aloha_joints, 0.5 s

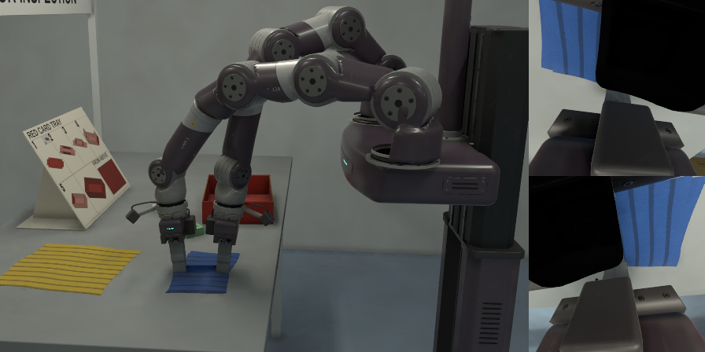R joints -28 47 47 73 -18 8 45, 407 -17 14, 10 0 -100, 2 -100 0, 2. L joints -23 80 5 58 4 42 -158, 505 -14 15, -10 -1 -100, -3 100 0, 2. Torso joints 786. Base. Camera 256 1286 580, 5 -96 -26, -100 -5 1
[-0.408, 1.402, 0.089, 1.010, 0.065, 0.727, -2.756, 0.02, -0.487, 0.814, 0.823, 1.277, -0.322, 0.146, 0.786, 0.02, 0.786, 0.000, 0.000, 0.000]

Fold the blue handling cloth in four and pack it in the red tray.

[-0.408, 1.333, 0.102, 1.067, 0.066, 0.729, -2.758, 0.04, -0.488, 0.749, 0.812, 1.337, -0.298, 0.162, 0.763, 0.04, 0.786, 0.000, 0.000, 0.000]
